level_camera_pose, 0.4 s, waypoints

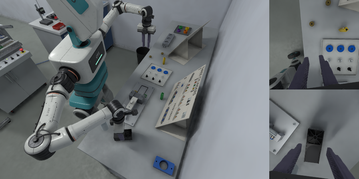R -104 792 329, 0 100 0, 4 0 -100, 71. L 66 665 999, 0 100 -1, 92 0 -39, 29. Base. Camera 872, -3 77 63, 100 4 0
R474698332500600500504500400071 L517666500500600499592500461029 B500500500

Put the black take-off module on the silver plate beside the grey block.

R474708333
